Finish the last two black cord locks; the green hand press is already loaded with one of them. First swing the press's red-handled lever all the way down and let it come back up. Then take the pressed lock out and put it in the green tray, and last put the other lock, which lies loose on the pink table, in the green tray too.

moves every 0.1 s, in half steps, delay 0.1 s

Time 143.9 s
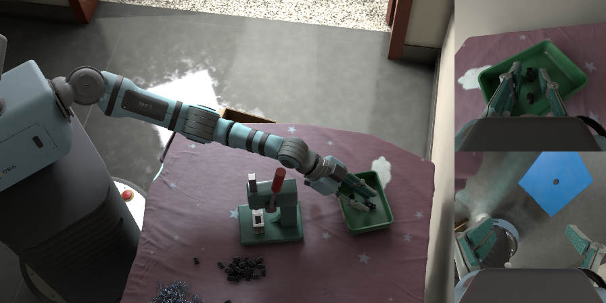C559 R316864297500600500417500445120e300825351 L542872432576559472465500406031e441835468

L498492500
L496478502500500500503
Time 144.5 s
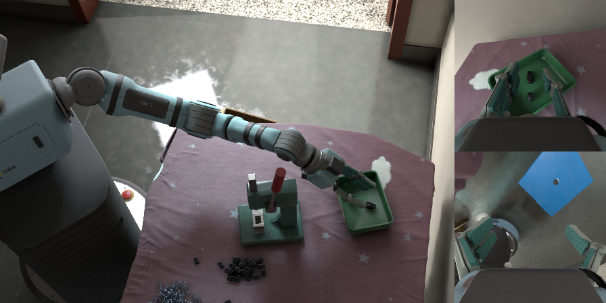C559 R316864297500600500417500445120e300825351 L538861433576559472465500406048e441837475

L463452511
L457456513500500500537
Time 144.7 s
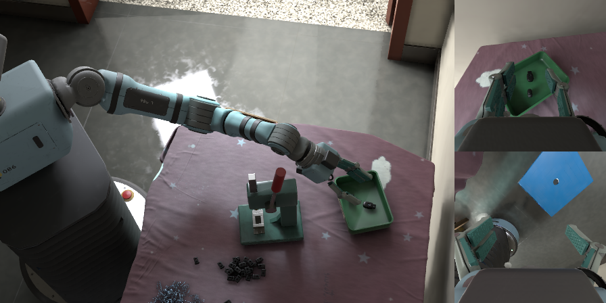C559 R316864297500600500417500445120e300825351 L535856434576559473466501406070e441838480

L453460513
L453462513500502502532
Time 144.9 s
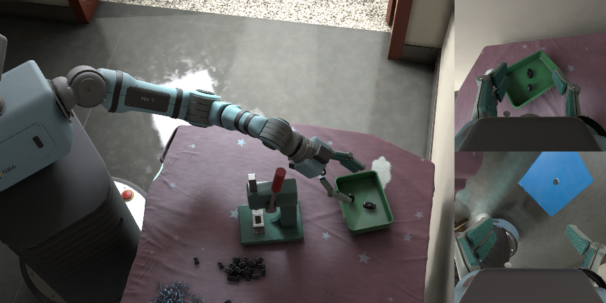C559 R316864297500600500417500445120e300825351 L530852436577558473466500406093e440838486

L457466511
L463470509500502502520
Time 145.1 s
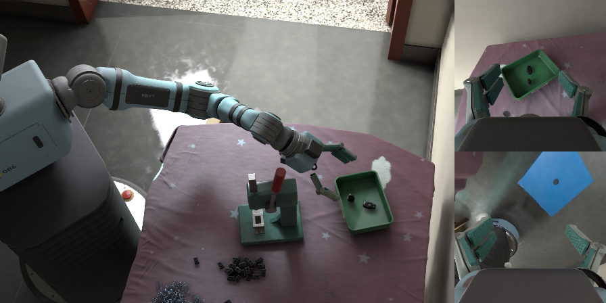C559 R316864297500600500417500445120e300825351 L525848437576559472465500406112e440837491

L471478508
L480486504
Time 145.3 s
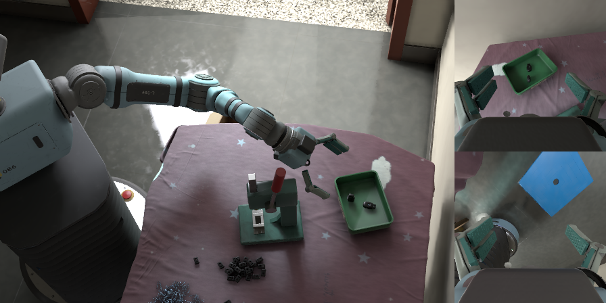C559 R316864297500600500417500445120e300825351 L522846438576559472465500406120e440836495

L490492501
hold
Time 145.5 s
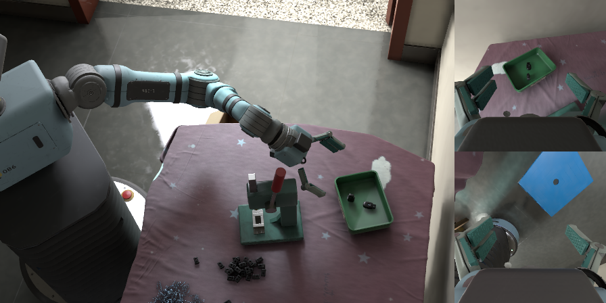C559 R316864297500600500417500445120e300825351 L520845438576559472465500406120e440835496

hold
hold
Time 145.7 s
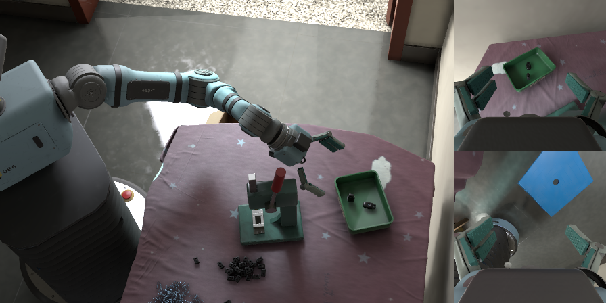C559 R316864297500600500417500445120e300825351 L520845438576559472465500406120e440835496

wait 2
L500498502
L500496502
hold
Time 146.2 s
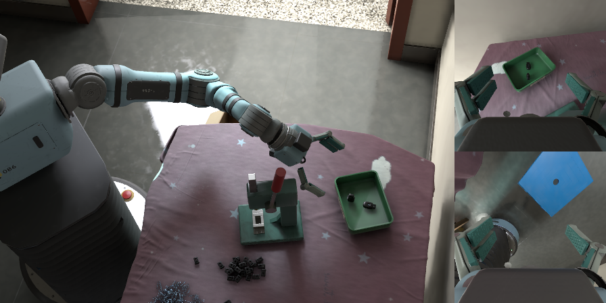C559 R316864297500600500417500445120e300825351 L520845438576559472465500406120e440834496

hold
hold
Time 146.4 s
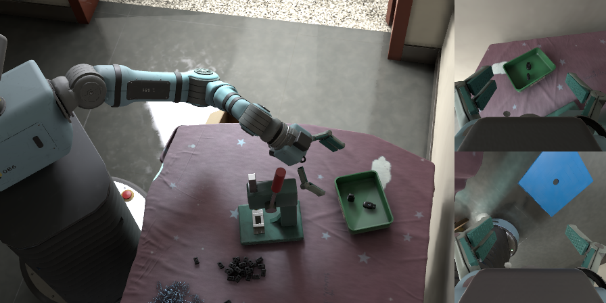C559 R316864297500600500417500445120e300825351 L520844438576559472465500406120e440834496

hold
hold
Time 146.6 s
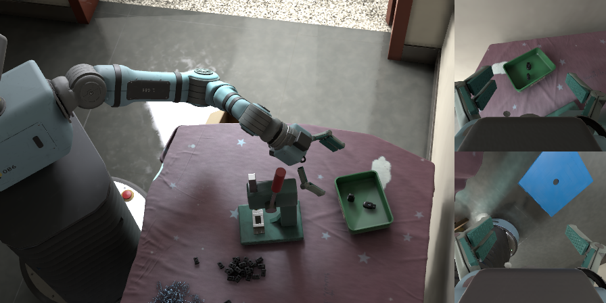C559 R316864297500600500417500445120e300825351 L520844438576559472465500406120e440834496

hold
hold
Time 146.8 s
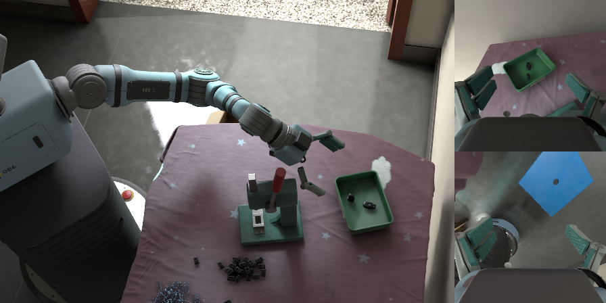C559 R316864297500600500417500445120e300825351 L520844438576559472465500406120e440834496

hold
hold
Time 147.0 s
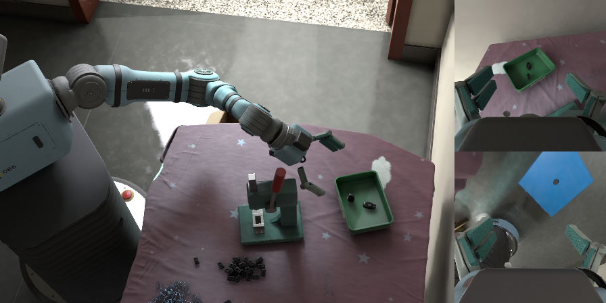C559 R316864297500600500417500445120e300825351 L520844438576559472465500406120e440834496

done
